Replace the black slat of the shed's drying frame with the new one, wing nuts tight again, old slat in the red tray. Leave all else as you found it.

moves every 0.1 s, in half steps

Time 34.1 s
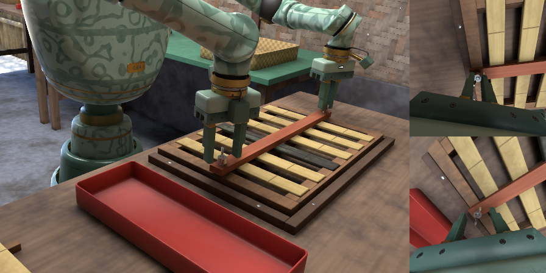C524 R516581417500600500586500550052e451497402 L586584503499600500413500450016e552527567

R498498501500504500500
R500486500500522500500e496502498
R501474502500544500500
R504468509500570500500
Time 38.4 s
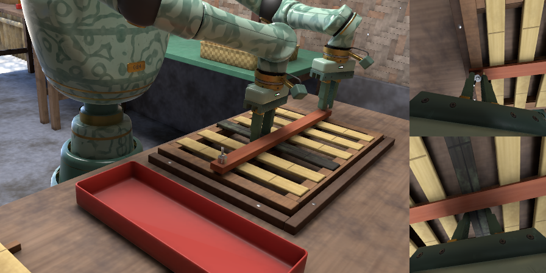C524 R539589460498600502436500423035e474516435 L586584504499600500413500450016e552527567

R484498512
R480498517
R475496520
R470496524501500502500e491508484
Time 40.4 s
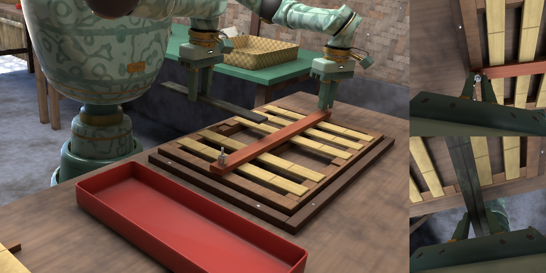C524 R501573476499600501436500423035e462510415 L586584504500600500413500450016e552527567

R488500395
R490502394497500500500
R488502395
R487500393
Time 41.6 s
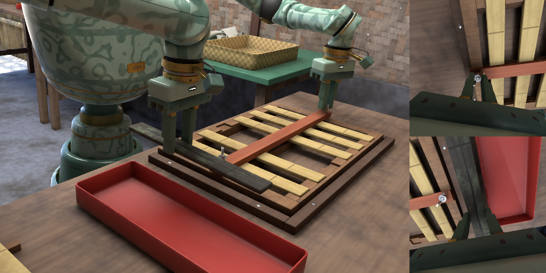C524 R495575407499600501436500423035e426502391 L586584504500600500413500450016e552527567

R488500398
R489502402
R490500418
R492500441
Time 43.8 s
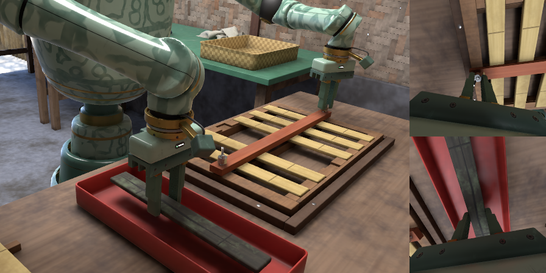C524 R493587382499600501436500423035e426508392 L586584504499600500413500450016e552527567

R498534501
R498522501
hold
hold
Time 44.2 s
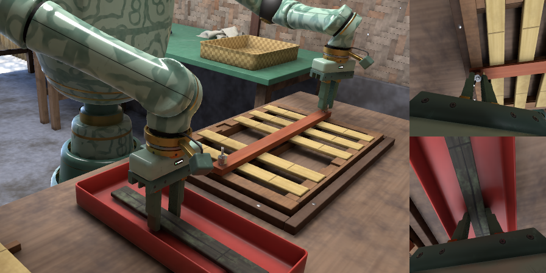C524 R493594382500600500436500423035e426512393 L586584504500600500413500450016e552527567

R498500501500500500500
hold
hold
R500500500501500502521
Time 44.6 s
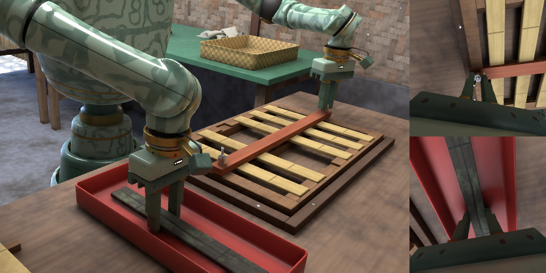C524 R493594382500600500436500423035e426512393 L586584504500600500413500450016e552527567

hold
hold
R498498501500500500500
R498494501
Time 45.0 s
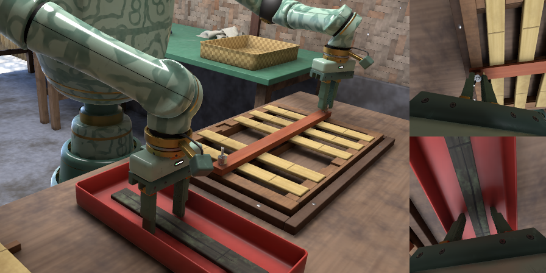C524 R493594382500600500436500423056e427512393 L586584504500600500413500450016e552527567

R499472498
R498446497
R481428484
R457426464
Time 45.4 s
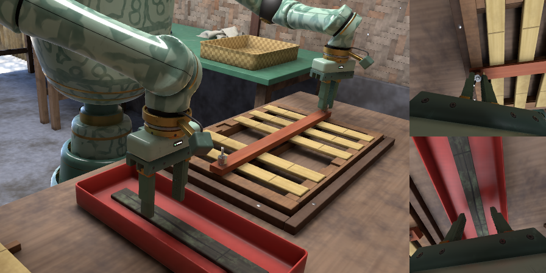C524 R491584381500600500436500423056e423506391 L586584504500600500413500450016e552527567

R428452441
R407478422
R396492414
R398494416
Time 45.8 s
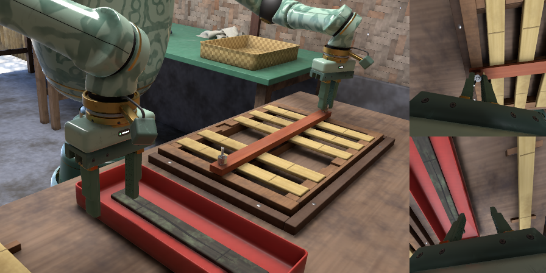C524 R473577365500600500436500423056e408501388 L586584504500600500413500450016e552527567

R399494418
R408494423
R425494440
R447496457
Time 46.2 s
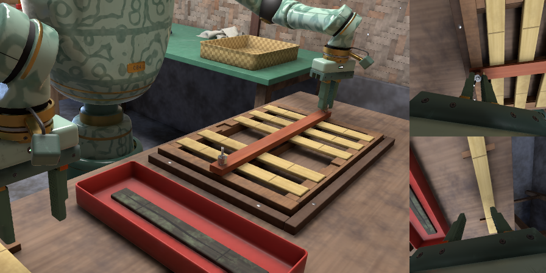C524 R456576350501600500436501423056e397500389 L586584504500600500413500450016e552527567

R471496477
hold
R500498500498500501500
hold
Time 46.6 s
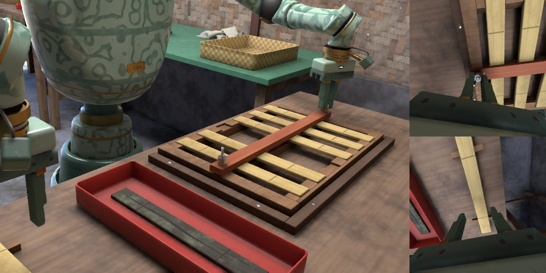C524 R450576346500600500436500423056e396500389 L586584504500600500413500450016e552527567

hold
hold
R499522498
R496544495
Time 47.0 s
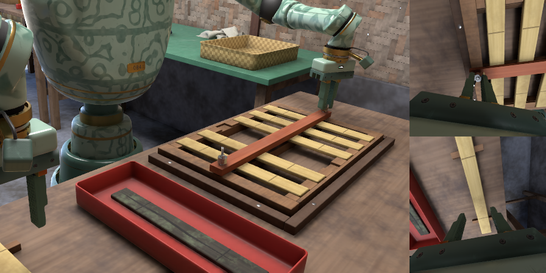C524 R450578346500600500436500423056e396501389 L586584504500600500413500450016e552527567

R496562495
R496566498500498500500
R497556500
R498538501
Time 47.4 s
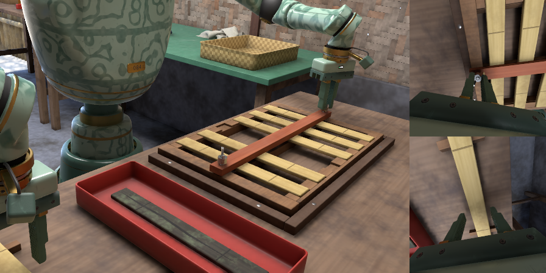C524 R450591345500600500437500423056e401507389 L586584504500600500413500450016e552527567

R500518500
hold
hold
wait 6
R498498501500500500460
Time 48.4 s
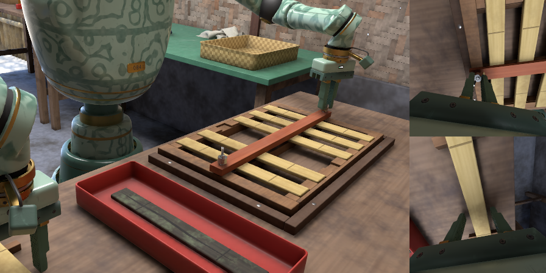C524 R450594345500600500437500423056e401508390 L586584504500600500413500450016e552527567

R498498501500500500460
R500498500500500500460
R500498500500500500490
R500488500500500500490
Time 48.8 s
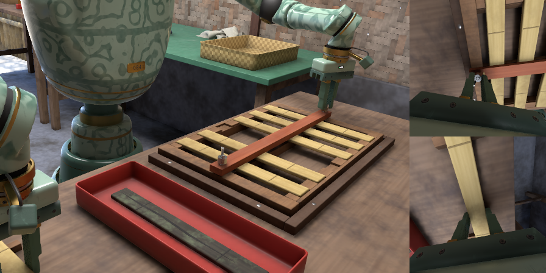C524 R450593345500600500437500423035e401508390 L586584504500600500413500450016e552527567

R500468500500500500490
R501442504
R505418514
R514420537
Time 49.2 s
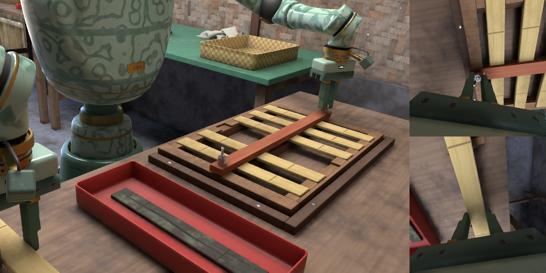C524 R450584346500600500437500423035e397502389 L586584504500600500413500450016e552527567

R526446567
R534470591
R537486599
R538494604
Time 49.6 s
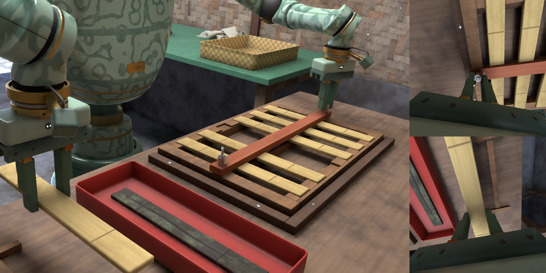C524 R457574364499600499437499423035e392499389 L586584504500600500413500450016e552527567

R539498605
R539498605e518500497
R539498605503500500500e526498496
R539498605
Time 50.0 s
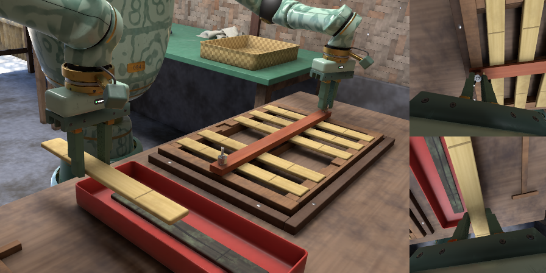C524 R465574386499600500437499423035e396499389 L586584504500600500413500450016e552527567

R538498604
R538498604
R538498604503500500500
R536498602
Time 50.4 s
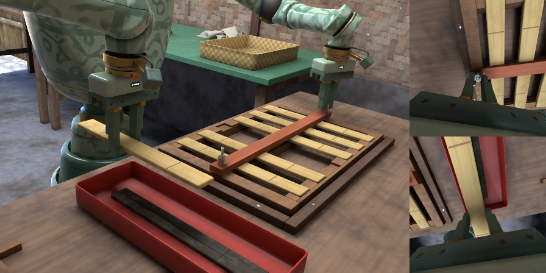C524 R473573408498600501436499423035e406501388 L586584504500600500413500450016e552527567

R539498602502500499500
R539498602502500499500
R538498604e582512515
R536496602
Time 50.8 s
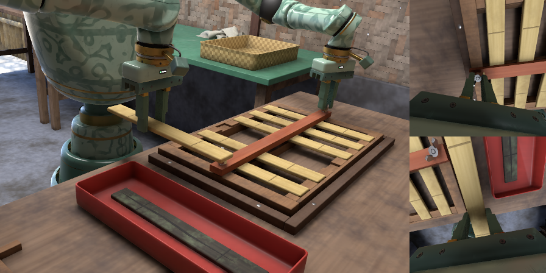C524 R481573431498600501436499423035e423505391 L586584504500600500413500450016e552527567

R535496600502500499500
R536498602503500500500
R538496604
R536496602
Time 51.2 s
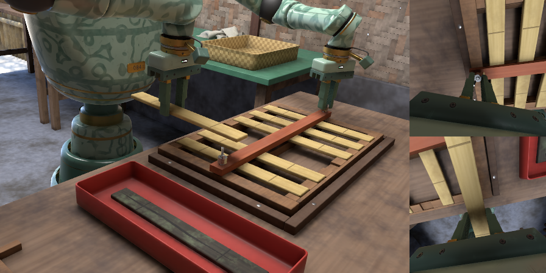C524 R489573453497600502436499423035e443508399 L586584504500600500413500450016e552527567

R536496602
R538498604502500499500
R535500600503500500500
R533514594504500502500
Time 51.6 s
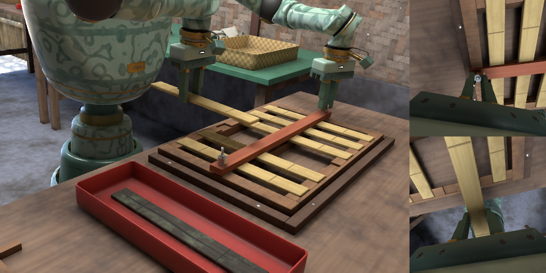C524 R497573475496600502436499423035e460512413 L586584504500600500413500450016e552527567

R531536581507500507500
R524546561509500509500
R514542537509500506500
R506530518
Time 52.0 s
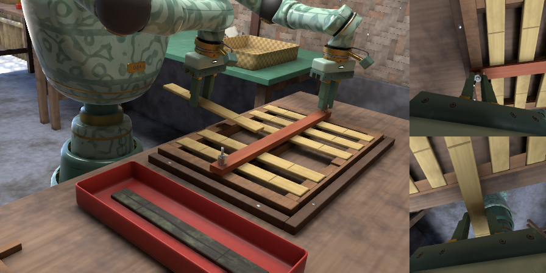C524 R502580488491599507436499423035e467519425 L586584504500600500413500450016e552527567

R502514503503500500500
hold
hold
hold
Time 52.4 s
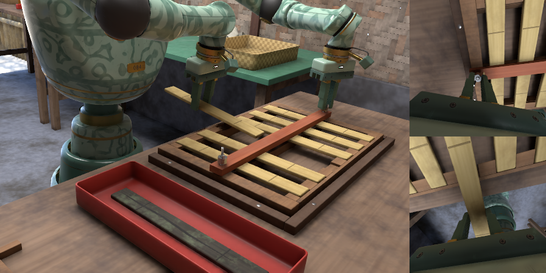C524 R503583489490599509436500423035e467521426 L586584504500600500413500450016e552527567

hold
R504508492501498502500
R510518483
R512514482501500502500
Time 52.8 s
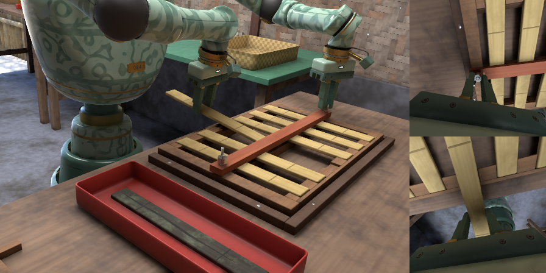C524 R504585487489599509437500422035e467521425 L586584504500600500413500450016e552527567

R514506485
R512502489
R508500494500500500500
R505498496
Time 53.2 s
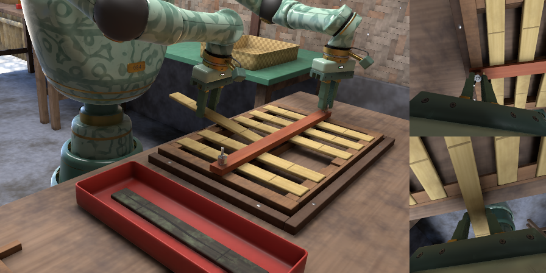C524 R507586485488599510437500422035e467521425 L586584504500600500413500450016e552527567

R502496499
R499492498499500498500
R499490498498500497500
R500492500
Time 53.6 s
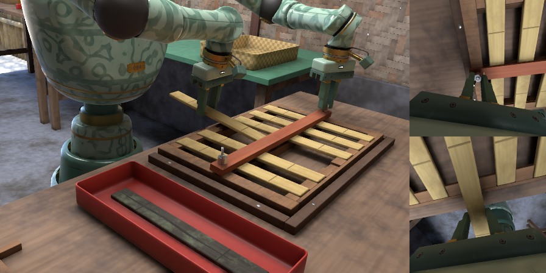C524 R507585485490599509437500422035e467520425 L586584504500600500413500450016e552527567

R500494500499500498500
hold
R500496500498500497500
hold
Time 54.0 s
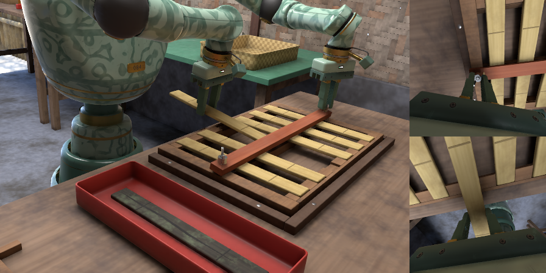C524 R507584485490599509437500423035e467520425 L586584504500600500413500450016e552527567

hold
R506500495
R513504488498500497500
R523512481495500494500
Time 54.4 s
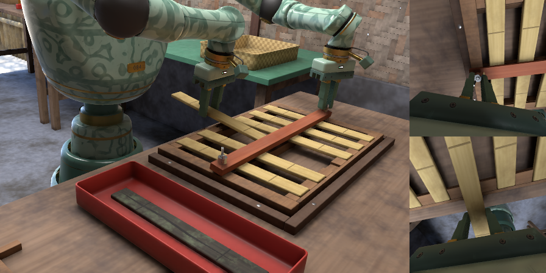C524 R508585484490599508437500423035e467520425 L586584504500600500413500450016e552527567

R535518473493502493500
R547514466
R554508461498502497500
R555506460498504497500
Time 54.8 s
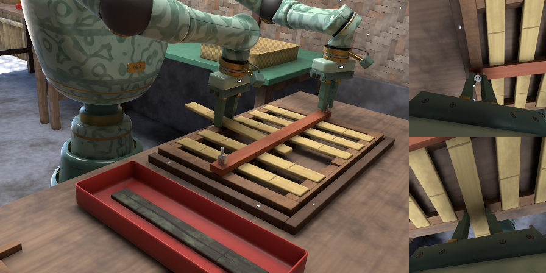C524 R519588476493600505436500424035e468519427 L586584504500600500413500450016e552527567

R556508462496506495500
R555508467495506494500
R549506469493508490500
R541504475493508490500
